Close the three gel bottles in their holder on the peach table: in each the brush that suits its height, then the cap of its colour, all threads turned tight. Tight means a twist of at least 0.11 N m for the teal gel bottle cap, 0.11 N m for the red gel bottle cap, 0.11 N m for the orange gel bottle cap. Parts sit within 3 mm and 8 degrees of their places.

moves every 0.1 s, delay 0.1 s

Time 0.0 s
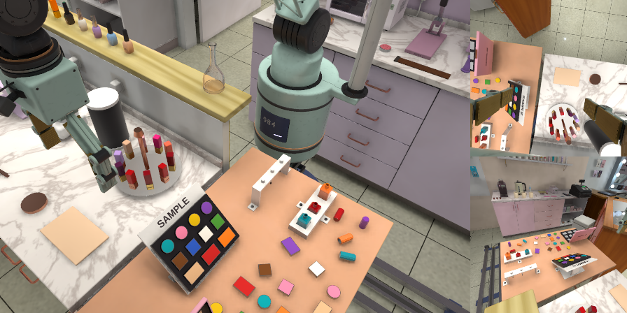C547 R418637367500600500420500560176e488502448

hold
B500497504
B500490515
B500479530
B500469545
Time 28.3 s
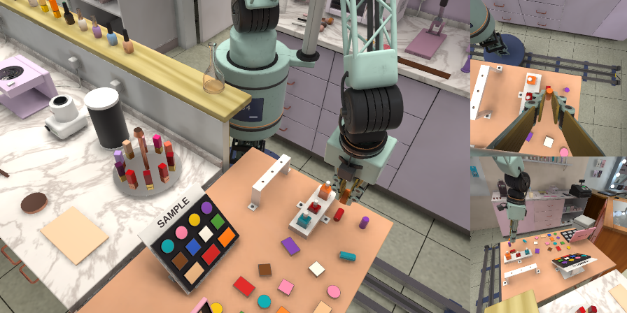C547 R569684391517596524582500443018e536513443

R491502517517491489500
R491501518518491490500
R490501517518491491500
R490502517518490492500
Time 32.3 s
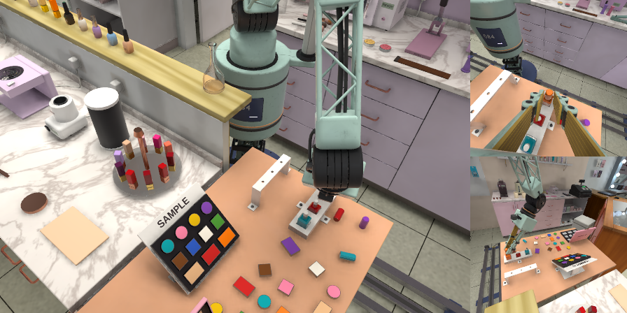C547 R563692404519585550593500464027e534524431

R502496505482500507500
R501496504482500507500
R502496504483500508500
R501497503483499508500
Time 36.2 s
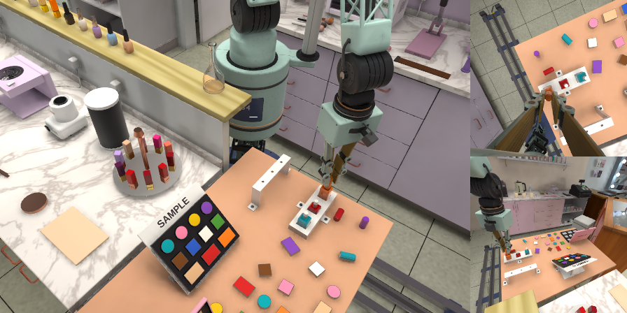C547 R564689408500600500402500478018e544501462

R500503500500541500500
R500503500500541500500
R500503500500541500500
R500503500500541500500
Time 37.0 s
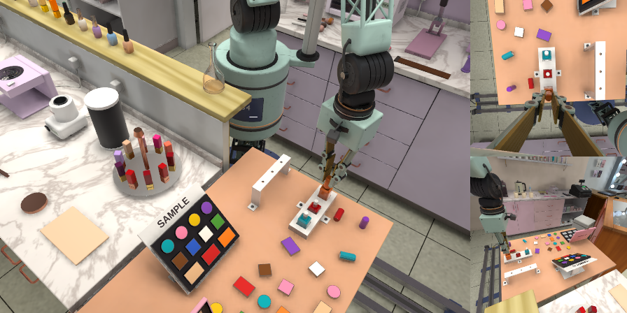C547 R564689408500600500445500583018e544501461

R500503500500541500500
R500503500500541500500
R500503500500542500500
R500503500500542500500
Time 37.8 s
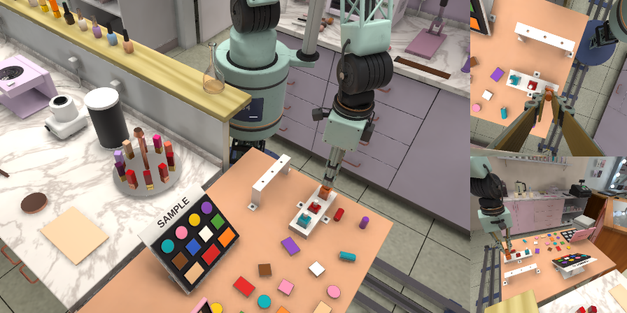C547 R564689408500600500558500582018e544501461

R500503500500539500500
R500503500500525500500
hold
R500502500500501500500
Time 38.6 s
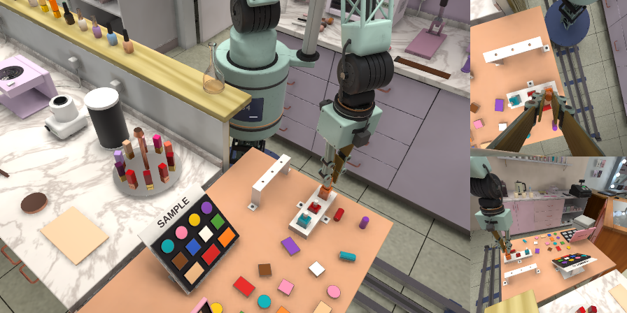C547 R564689408500600500587500549018e544501461

R500502500500500500510
R500502500500500500509
hold
R500502500500499500500
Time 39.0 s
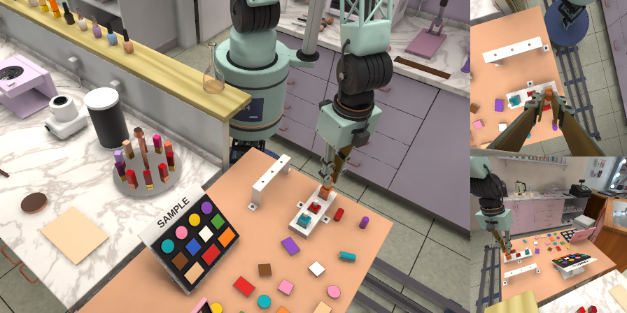C547 R564689408500600500588500548020e544501461

hold
hold
hold
hold
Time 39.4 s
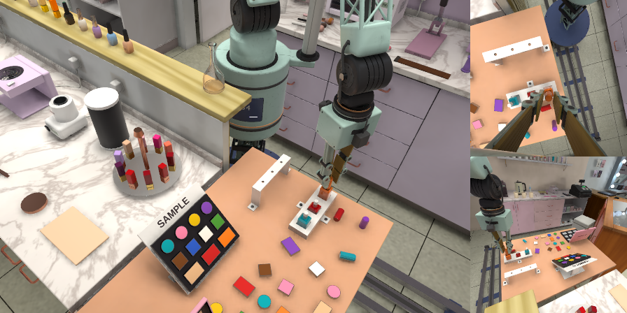C547 R564690408500600500587500549027e544501461

R500500500500483500500
R500500500500465500500
R500500500500457500500
R500500500500457500500
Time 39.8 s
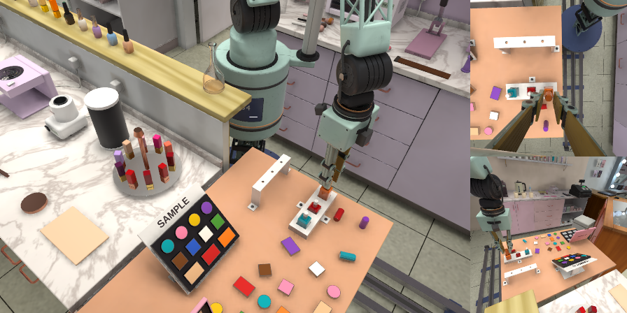C547 R564690408500600500561500579027e544501461

R500500500500457500500
R500500500500457500500
R500500500500457500500
R500500500500457500500
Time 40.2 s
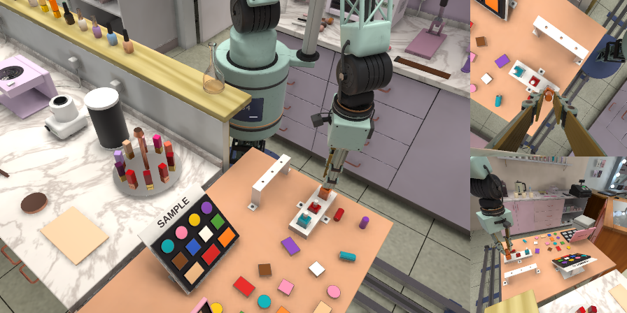C547 R564690408500600500503500600027e544501461

R500500500500457500500
R500500500500457500500
R500500500500457500500
R500500500500457500500
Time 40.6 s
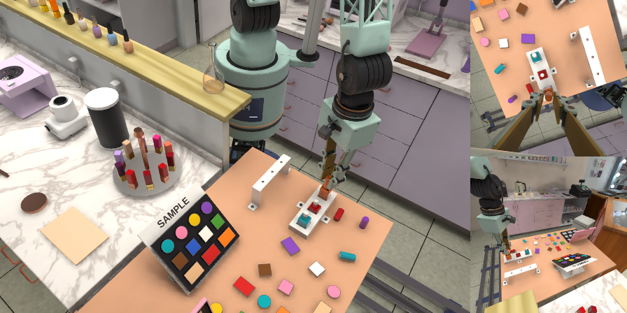C547 R564690408500600500444500583027e544501461

R500500500500457500500
R500500500500457500500
R500500500500457500500
R500500500500457500500
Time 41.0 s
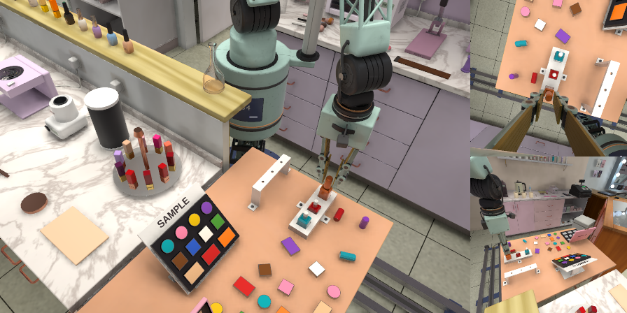C547 R564690408500600500406500534027e544501461

R500500500500457500500
R500500500500457500500
R500500500500457500500
R500500500500457500500
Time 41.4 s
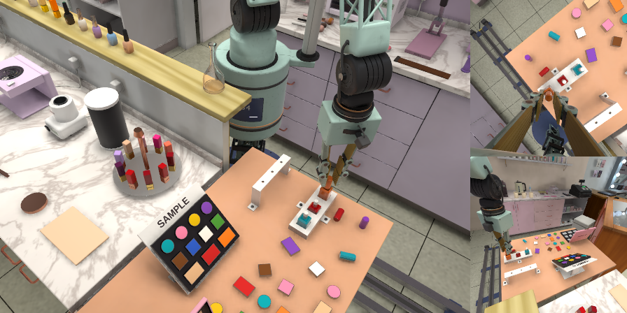C547 R564690408500600500404500472027e544501461

R500500500500457500500
R500500500500457500500
R500500500499457500500
R500500500499457500500
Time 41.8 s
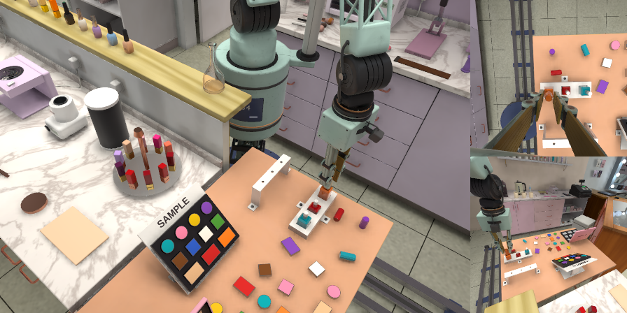C547 R564690408500600500439500421027e544501461

R500499500500458500500
R500499500500457501500
R500500500500457501500
R500500500500457500500
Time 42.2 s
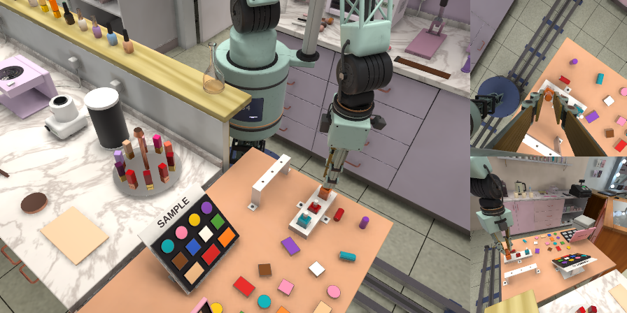C547 R564689408500600500497500400027e544501461

R500500500500457500500
R500500500500457500500
R500500500500458500500
R499500499500457500500
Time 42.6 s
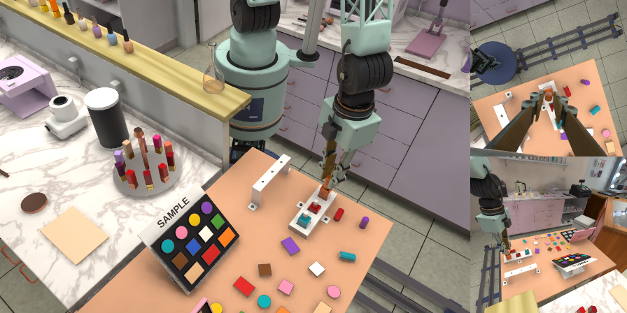C547 R564690408500600500556500417027e544501461

R500499500500457500500
R500500500500457500500
R500500500500457500500
R500500500500457500500
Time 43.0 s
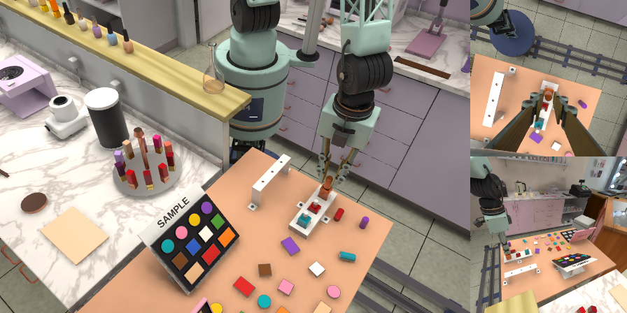C547 R564689408500600500594500466027e544501461

R500500501500457500500
R500500500500460500500
R500500500500475500500
R500500500500491500500
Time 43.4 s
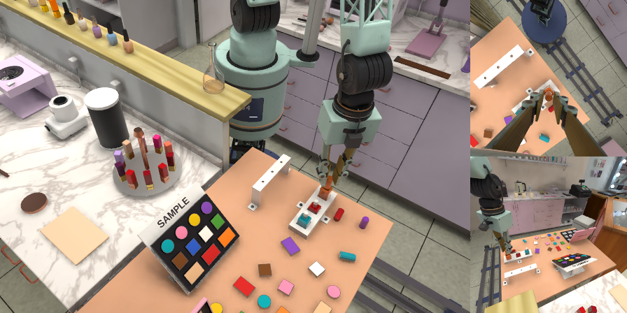C547 R564689408500600500598500519027e544501461

R500500500
hold
R500500500500500500488
R500500500
hold
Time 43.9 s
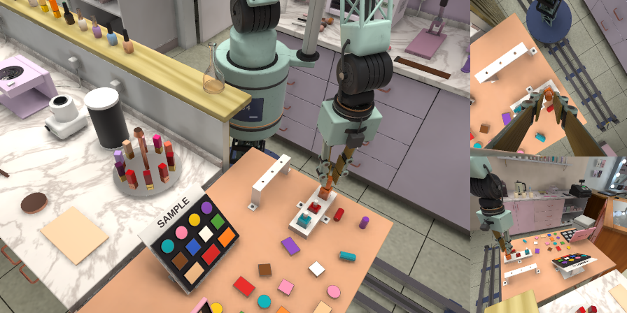C547 R564689408500600500598500520021e544501461

hold
hold
hold
R500500500500518500500
R500501500500535500500
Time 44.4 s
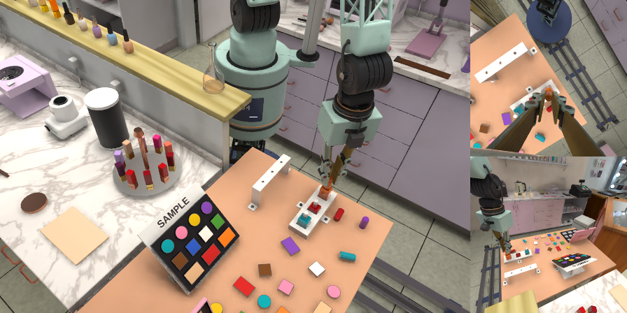C547 R564689408500600500598500518017e544501461

R500501500500543500500
R500501500500543500500
R500502500500543500500
R500502500500543500500
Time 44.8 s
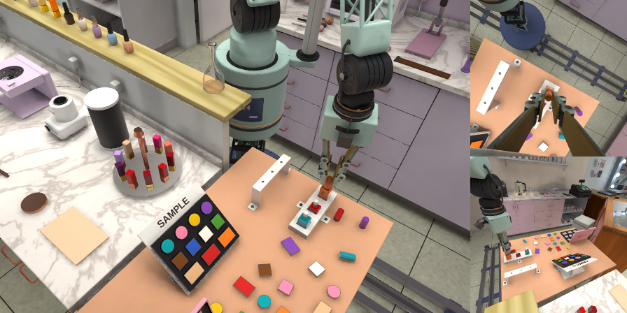C547 R564689408500600500591500458017e544501461

R500502500500543500500
R500502500500543500500
R500502500500543500500
R500502500500543500500
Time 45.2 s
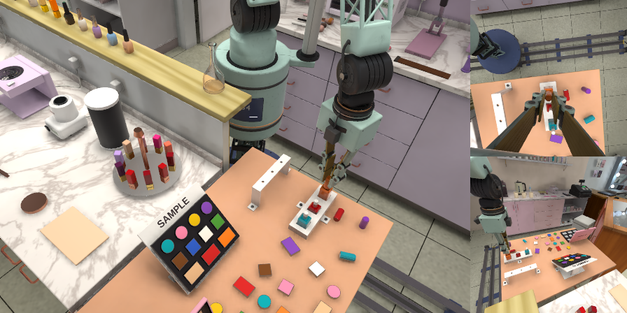C547 R564690408500600500549500413017e544501461

R500502500500543500500
R500502500500543500500
R500502500500543500500
R500502500500543500500
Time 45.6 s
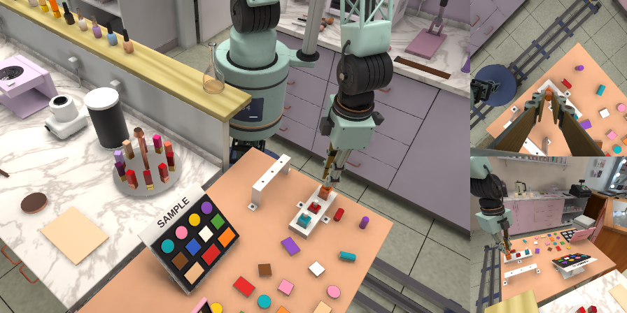C547 R564690408500600500488500401017e544501461

R500502500500543500500
R500502500500543500500
R500502500500543500500
R500502500500543500500
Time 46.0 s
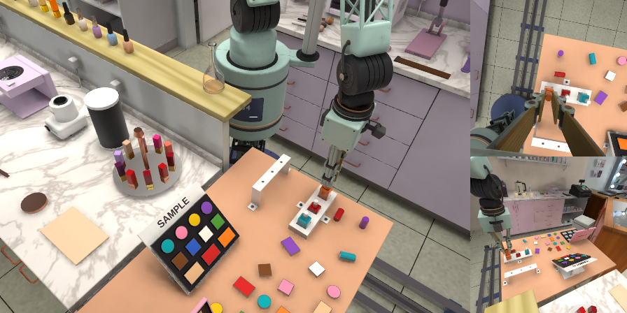C547 R564690408500600500432500427017e544501461

R500502500500543500500
R500502500500543500500
R500502500500543500500
R500502500500543500500
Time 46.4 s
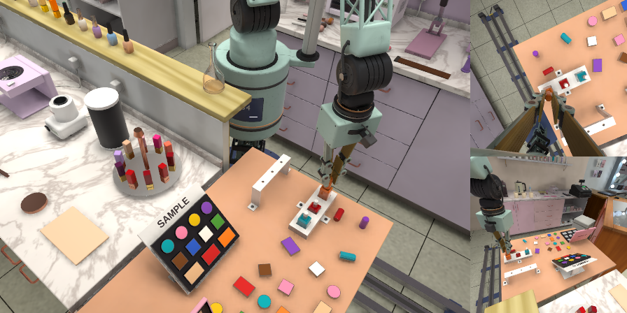C547 R564690408500600500402500481017e544501461

R500502500500543500500
R500502500500543500500
R500502500500543500500
R500502500500543500500
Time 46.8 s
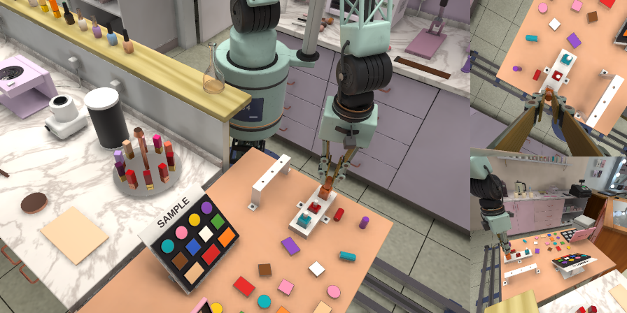C547 R564690408500600500409500542017e544501461

R500502500500543500500
R500502500500543500500
R500502500500543500500
R500502500500543500500
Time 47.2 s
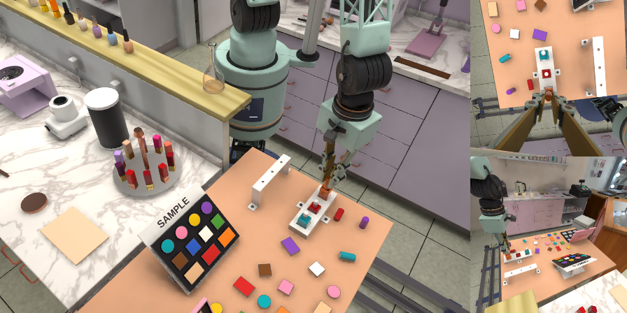C547 R564690408500600500452500588017e544501461

R500502500500543500500
R500502500500543500500
R500502500500543500500
R500502500500543500500
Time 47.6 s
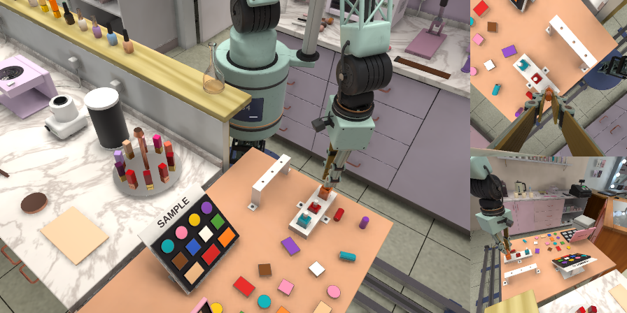C547 R564690408500600500512500599017e544502461

R500502500500543500500
R500502500500543500500
R500502500500543500500
R500502500500540500500
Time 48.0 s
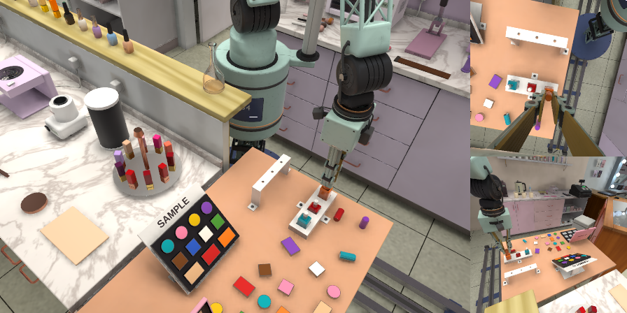C547 R564690408500600500568500573017e545502461

R500502500500525500500
R500502500500510500500
hold
R500502500500499500500
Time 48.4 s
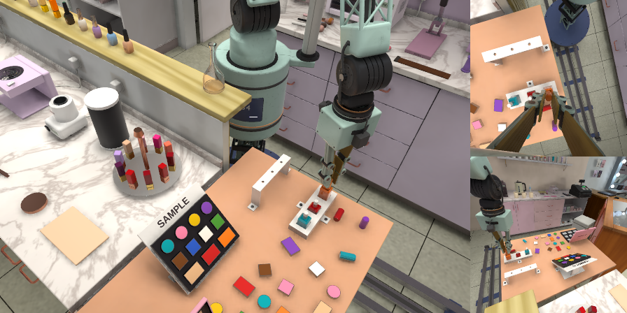C547 R564690408500600500588500548017e544502461

hold
hold
R500502500500499500510
hold
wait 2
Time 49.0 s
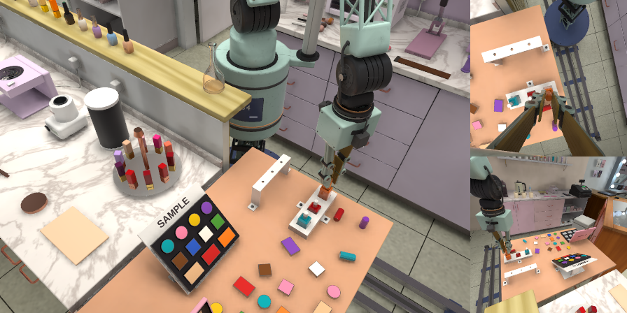C547 R564690408500600500587500549017e544502461

hold
hold
hold
hold
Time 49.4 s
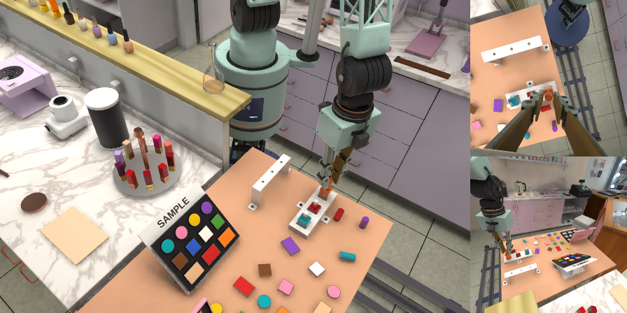C547 R564691408500600500587500549028e545502460

hold
hold
R500500500500484500500
R500500500500468500500
R500500500500460500500
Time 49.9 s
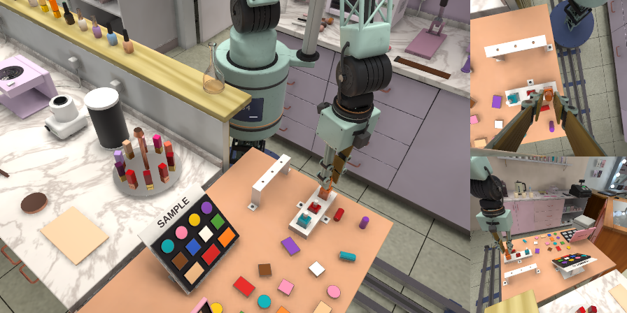C547 R564691408500600500574500567028e545502460

R500499500500459500500
R500499500500459500500
R500500500500460500500
R500500500500460500500
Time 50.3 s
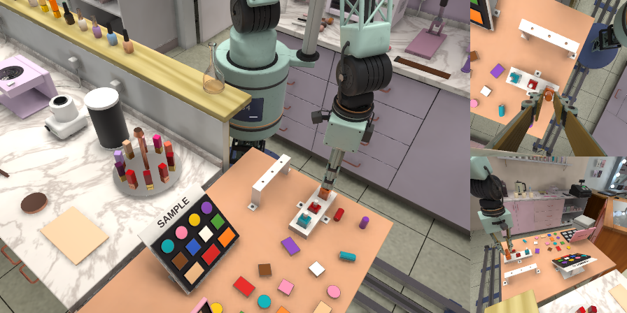C547 R564690408500600500524500597028e545502460

R500500500500460500500
R500500500500460500500
R500500500500460500500
R500500500500460500500
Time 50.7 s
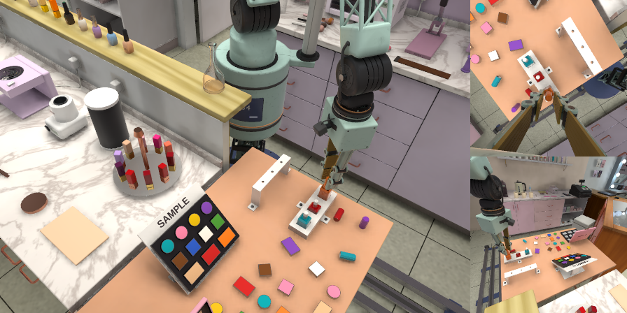C547 R564690408500600500466500594028e545502460

R500499500500460500500
R500500500500460500500
R500500500500460500500
R500500500500460500500
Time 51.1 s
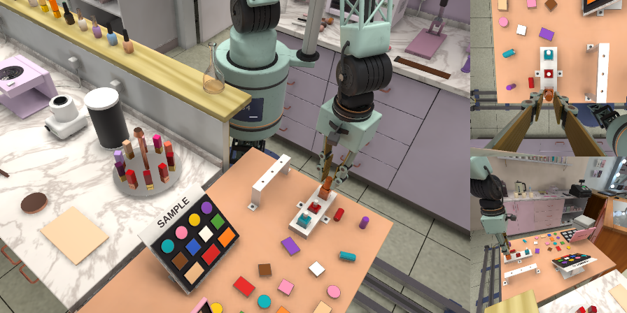C547 R564690408500600500420500560028e544502461

R500500500500460500500
R500499500500459500500
R500500500500460500500
R500500500500460500500
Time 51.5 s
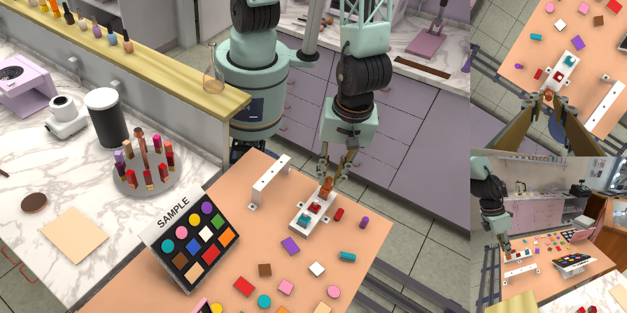C547 R564690408500600500400500505028e544502461

R500500500500463500500
R500499500500476500500
hold
hold
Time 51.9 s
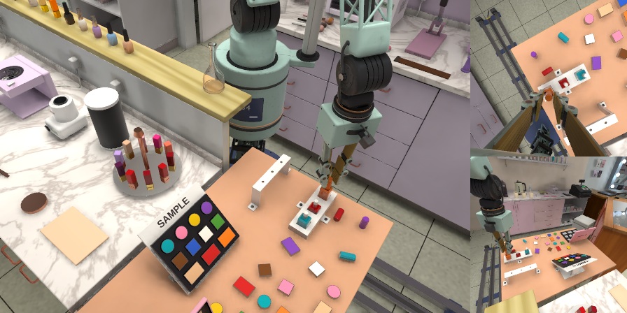C547 R564690408500600500405500469028e544502461

hold
R500500500500500500487
hold
hold
hold
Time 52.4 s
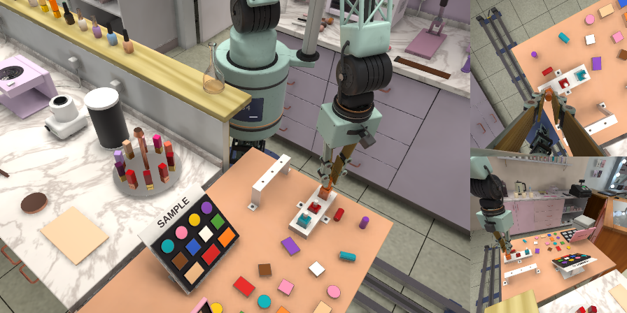C547 R564690408500600500405500470018e544502461

hold
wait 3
R500501500500516500500
R500501500500533500500
R500502500500540500500
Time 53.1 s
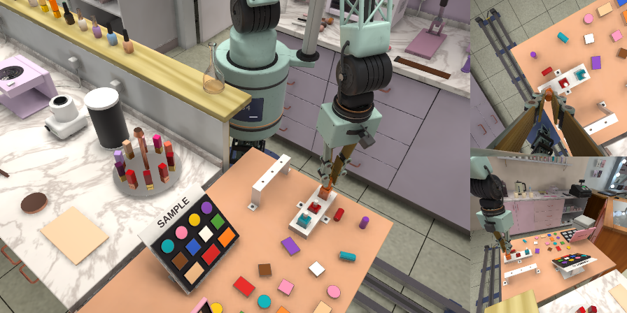C547 R564690408500600500401500484018e544502461

R500502500500541500500
R500502500500541500500
R500503500500540500500
R500503500500540500500
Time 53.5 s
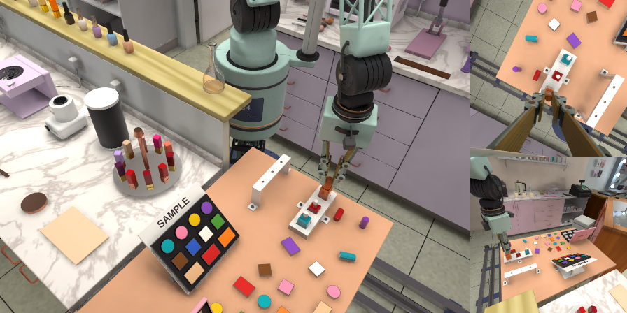C547 R564690408500600500409500542018e544502461

R500503500500538500500
R500503500500525500500
hold
hold
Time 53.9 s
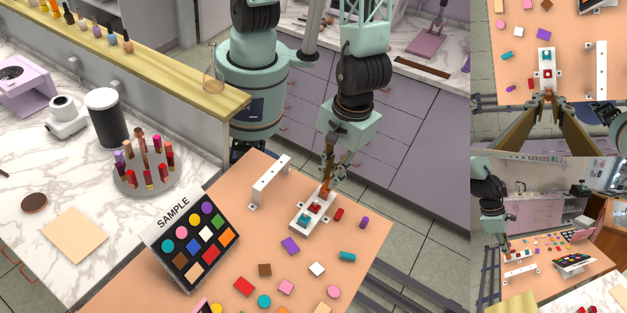C547 R564690408500600500435500576018e544502461

hold
R500502500500516500500
R500503500500532500500
R500503500500540500500
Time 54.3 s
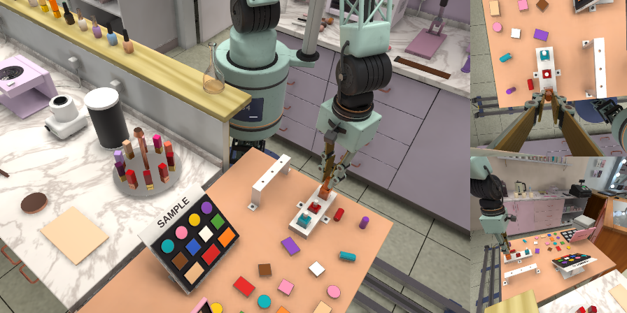C547 R564690408500600500448500585018e544502461

R500503500500541500500
R500503500500541500500
R500503500500540500500
R500503500500541500500
